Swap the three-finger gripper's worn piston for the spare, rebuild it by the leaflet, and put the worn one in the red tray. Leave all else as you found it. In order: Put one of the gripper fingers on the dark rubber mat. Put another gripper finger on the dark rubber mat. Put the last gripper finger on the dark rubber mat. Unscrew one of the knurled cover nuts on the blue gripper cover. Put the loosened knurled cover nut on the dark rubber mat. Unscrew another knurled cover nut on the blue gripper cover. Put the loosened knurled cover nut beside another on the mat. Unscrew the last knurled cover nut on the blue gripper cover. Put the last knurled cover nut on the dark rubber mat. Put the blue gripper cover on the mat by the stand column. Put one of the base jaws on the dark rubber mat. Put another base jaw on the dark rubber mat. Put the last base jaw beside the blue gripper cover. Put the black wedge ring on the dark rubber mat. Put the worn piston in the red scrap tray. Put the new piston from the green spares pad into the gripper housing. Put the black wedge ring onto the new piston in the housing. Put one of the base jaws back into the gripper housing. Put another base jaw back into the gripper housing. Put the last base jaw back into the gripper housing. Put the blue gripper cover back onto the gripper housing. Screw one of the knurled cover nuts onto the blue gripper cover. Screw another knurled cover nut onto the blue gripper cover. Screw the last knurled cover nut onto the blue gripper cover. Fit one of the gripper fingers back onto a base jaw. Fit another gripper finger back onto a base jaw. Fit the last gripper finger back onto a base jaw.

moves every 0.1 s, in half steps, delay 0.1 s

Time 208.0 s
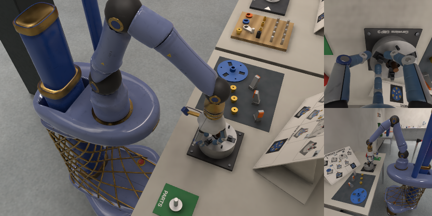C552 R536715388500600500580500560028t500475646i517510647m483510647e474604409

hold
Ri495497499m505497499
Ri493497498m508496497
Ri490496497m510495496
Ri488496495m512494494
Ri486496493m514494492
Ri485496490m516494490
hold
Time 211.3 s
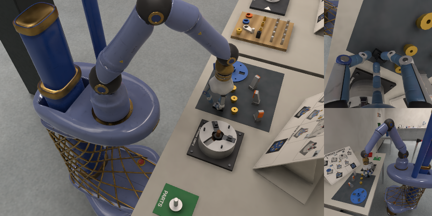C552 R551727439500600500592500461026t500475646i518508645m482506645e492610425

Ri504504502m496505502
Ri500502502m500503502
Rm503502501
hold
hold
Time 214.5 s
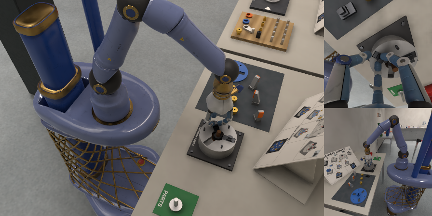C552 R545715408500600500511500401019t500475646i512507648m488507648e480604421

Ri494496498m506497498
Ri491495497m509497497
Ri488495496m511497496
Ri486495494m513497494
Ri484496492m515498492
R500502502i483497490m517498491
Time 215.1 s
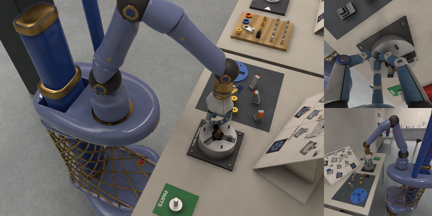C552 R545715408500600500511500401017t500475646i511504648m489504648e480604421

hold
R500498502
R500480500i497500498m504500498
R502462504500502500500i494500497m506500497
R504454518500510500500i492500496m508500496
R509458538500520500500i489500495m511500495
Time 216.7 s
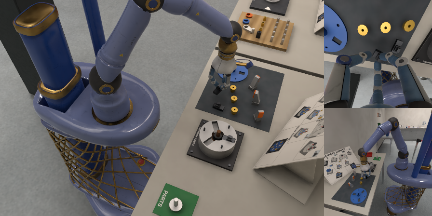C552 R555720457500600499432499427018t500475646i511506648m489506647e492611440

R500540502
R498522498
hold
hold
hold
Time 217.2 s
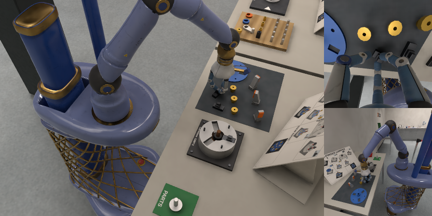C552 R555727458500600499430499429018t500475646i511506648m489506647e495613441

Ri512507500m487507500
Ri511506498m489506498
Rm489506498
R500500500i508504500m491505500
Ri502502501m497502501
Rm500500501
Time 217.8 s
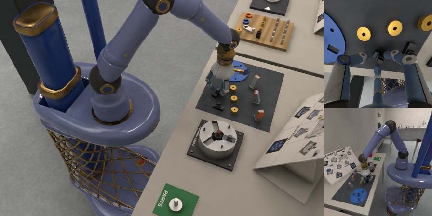C552 R555727458500600499430499429036t500475646i522512646m477513646e495613441

Rm502499501
Ri499499500m502499500
hold
Rm501500500
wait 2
R500486490500480500500
R500472480500458500500
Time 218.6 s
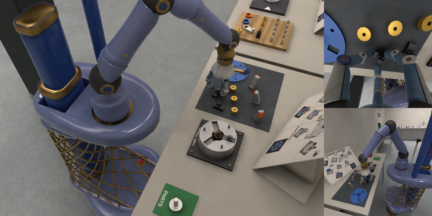C552 R555727458500600499431499427034t500475646i522512647m478512647e494612440

R501466468500432500500
R501470458500410500500
R503474452500400502500i500501500
R501476452500396502500
R501480454500396500500
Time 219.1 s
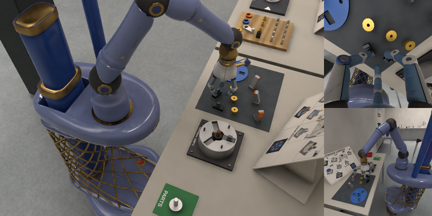C552 R555719448500600499501499400034t500475646i522512647m478512647e490609430

R501482452500396502500
R501484452500394502500
R503486452500396500500
R501486452500396500500
R501486454500396502500
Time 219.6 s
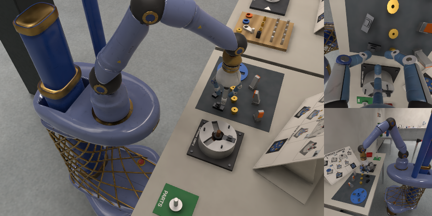C552 R556714435501600500584499446034t500475646i522513647m478512647e488608421

R503486452500394502500e495502458
R501488452500396500500e493504458
R501490452500394500500e491504462
R501490454498396500500e493506464
R501490452498396500500
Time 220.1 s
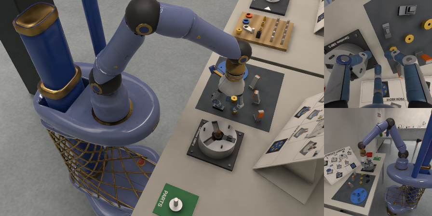C552 R556711422500600500591500541034t500475646i522513647m478512647e485609410

R501492452500396502500
R503492452500394502500
R503494452500396500500
R501494454500396500500
R501494454500396500500
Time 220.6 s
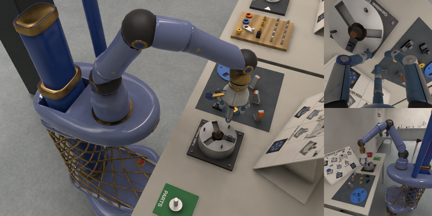C552 R557709408500600500516500599034t500475646i522513647m478512647e483612399

R501496452500396500500
R501498452500396500500
R501502454498396500500
R503506456498402498500e493528448
R503510466500424498500
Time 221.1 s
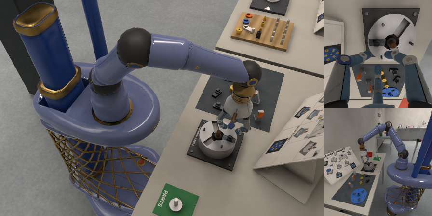C552 R557708397500600500433500574034t500475646i522513647m478512647e482616389

R501512476500448500500
R498508490500474500500
R500502498500492500500
hold
R500500500
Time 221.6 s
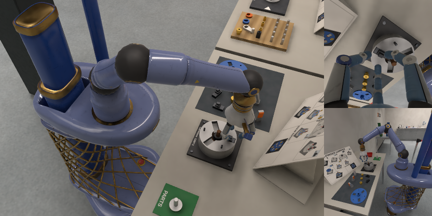C552 R557710391500600500408500540034t500475646i522513647m478512647e481621381

R500502500
R498510498
R498518498
R498522498
R498520500
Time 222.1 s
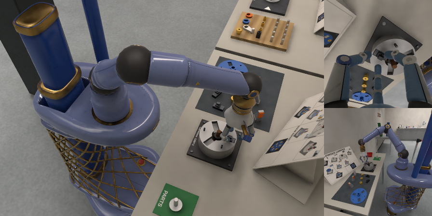C552 R557714391500600500408500540034t500475646i522513647m478512647e482622381

R500512500
hold
hold
hold
Ri487492500m513493500
hold
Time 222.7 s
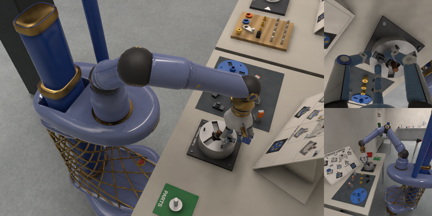C552 R557715391500600500408500540034t500475646i521513647m479512647e482622380

hold
hold
Ri494496498m505497499
Ri491496496m507496497
Ri489495495m510496496
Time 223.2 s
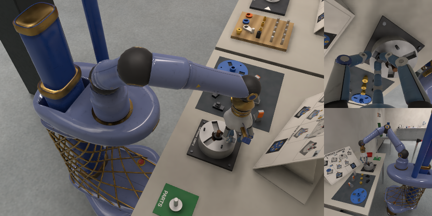C552 R557715391500600500408500540018t500475646i511505648m489505648e482622380

R500500500i486495493m512496494
Ri484495492m514496493
Ri482496490m517497491
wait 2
R500480500
R502458504
R501440526500502500500
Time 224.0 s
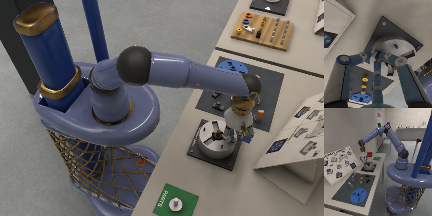C552 R557712391500600500408500540017t500475646i511505648m489504648e481621381

R501434552500504500500
R500452584500506500500
R499474606500506500500
R499494618500506500500
R499506618500508500500
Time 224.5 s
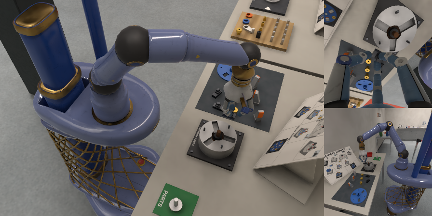C552 R557701415501600499411501545017t500475646i511504648m489504648e482614393

R499516616502508502500
R499522614502508502500
R499528614502508500500
R499532616502508498500
R499536612500506500500
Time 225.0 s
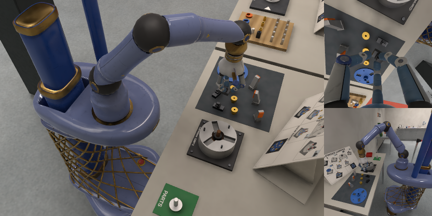C552 R557707443500600500414500551017t500475646i511504648m489504648e491614403

R499540608500506500500
R499546604502508498500
R500550594502506498500
R498552566502504500500
R499550536
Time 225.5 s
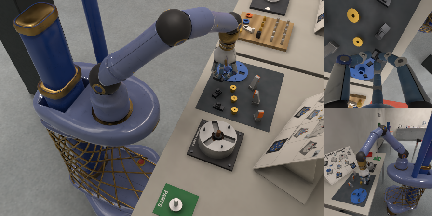C552 R557721472499600499417500556017t500475646i511504648m489504648e507623419

R500538512e520520504
R500524502e512514498
R500510498e504506498
hold
Ri495502498m505502498
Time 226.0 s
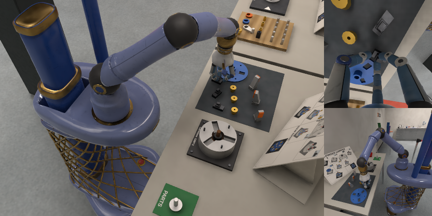C552 R557727474500600500418500557017t500475646i511505647m488505647e510626420

Ri493503498m508503498
Ri506507500m494507500
R500502500i510508498m490508498
Ri511506498m489506498
Ri511505499m489505499
Ri505501501m496502501
Ri501500501m500500501
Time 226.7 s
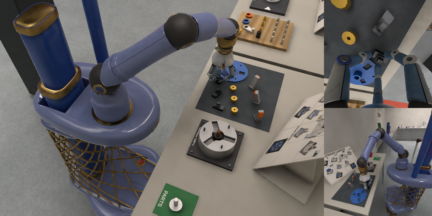C552 R557727474500600500418500557036t500475646i523513646m477513646e510626420

Ri498499501
Ri498500500
Rm501500500
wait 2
R498478486500510500500t500495500i504503500m495503500
R495456468500522500500
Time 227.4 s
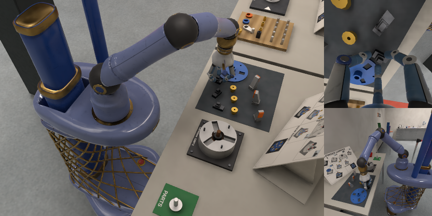C552 R557726473500600500419500559035t500474646i522513646m478513647e509625419

R490446436500544500500i504502500
R488446408500564500500
R485450390500576502500
R483458384500580502500
R483464382498582502500
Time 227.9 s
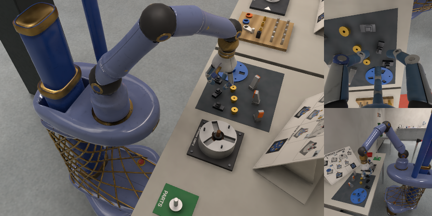C552 R553712448501600501466500594044t500470646i526515646m474515647e490611412

R483470380498584502500
R483476378500586502500
R483482378500584502500
R483488376498586502500
R483496380498584502500
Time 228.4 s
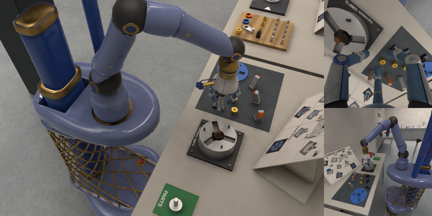C552 R548706415500600500544500590044t500470646i526515646m474515647e477605410

R485512390498576500500
R486528410498562500500
R491540448500538500500
R496542480500514500500
R500528498
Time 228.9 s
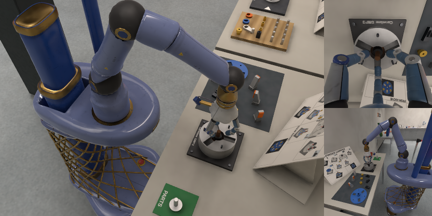C552 R546714395500600501581500559044t500470646i526515646m474515647e478607404

R500510502498500500500
hold
hold
R500506500t500502500i498499500m502499500
R502512500t500504500i496498500m504498500
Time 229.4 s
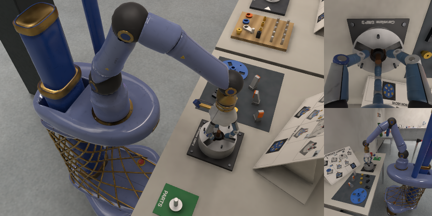C552 R546716396500600500581500559044t500470646i526515646m474515647e479607404

R502514500
R502514500t500504500i496498500m504498500
R500514502t500504500i496498500m504497500
R500514502t500504500i496498500m504497500
R500508500t500504500i496498500m504497500
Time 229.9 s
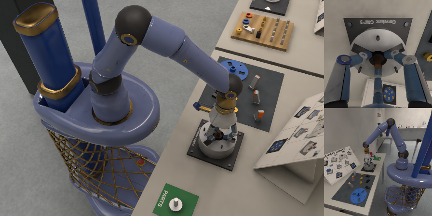C552 R546719396500600500581500559032t500476646i521512647m479512647e480609403

Rt500504500i496497500m505498500
Rt500504500i496497500m505498500
Rt500504500i496497500m501500500
Rt500502499i496498498m504497498
Rt500506497i491495495m510494495
Rt500507496i490494494m511494494
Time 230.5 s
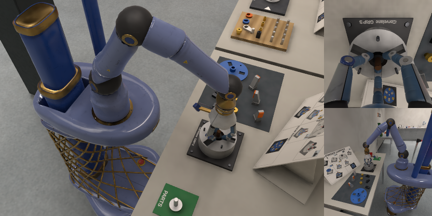C552 R546720396500600500581500559024t500480647i517510647m482510647e481609403

Rt500507497i491495495m510495495
R500496500
R500478500
R500458500i490495495
R500446500t500507497i490494495m510495495
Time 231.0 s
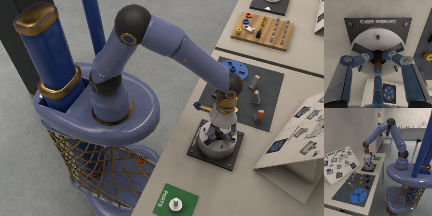C552 R546715396500600500581500559022t500480646i516509646m483509646e479607404

R500440502t500508497m511494495
R498438510t500509496i488493494m512493494
R497444528t500510496i487493494m513493494
R494474564
R492506596
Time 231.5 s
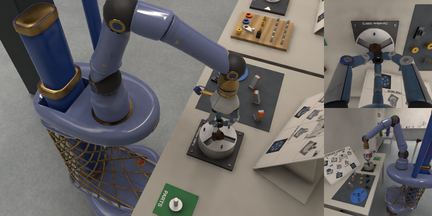C552 R545702400500600500581500559022t500480646i516509646m484509646e473604409

R487530614i487492493m513493493e505496522
R487544616
R487552614
R487558612
R487562606
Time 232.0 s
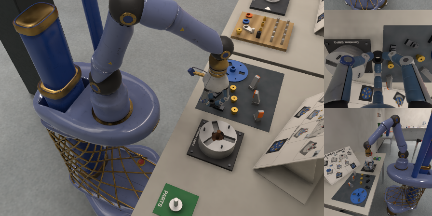C552 R542712431500600499581501559022t500481646i516509646m484509646e476603416

R490564598
R492558568
R495550536
R498538514
R500526504
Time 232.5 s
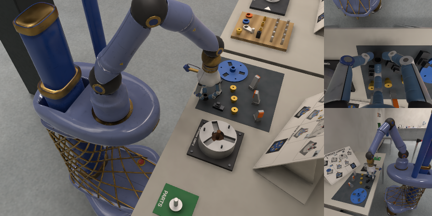C552 R540728450499600499581501559022t500481646i516509646m484509646e489609421

R500514500
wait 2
Rt500505498i493496497m506496497
Rt500499500i499500500m501500500
Ri501500500m499500500
Rt500498500i501501500m499501500
R500500500500502500500t500498500i502501500m498501500
R500496500
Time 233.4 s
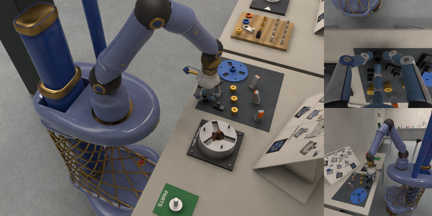C552 R540731450500600500581500559026t500478646i518510647m482510646e491610421

R500480500
R500466496i501501500m498501500
R500462484i501501500
R505462466t500499500i501501500
R508460438m499501500
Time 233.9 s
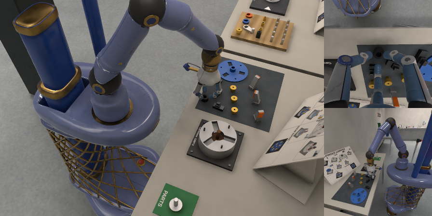C552 R540724448500600500581500558030t500477646i520511647m480511646e485607420

R508460412
R511462398
R511466394
R513468394
R511470394498498500500
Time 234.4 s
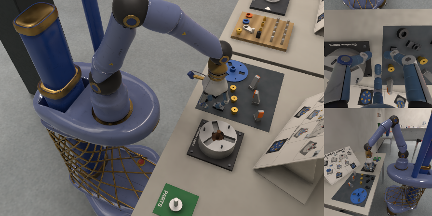C552 R543714425500600501581500559031t500476646i520512647m479512646e477604414

R511474394
R510482400
R508494422
R505504448
R503504476
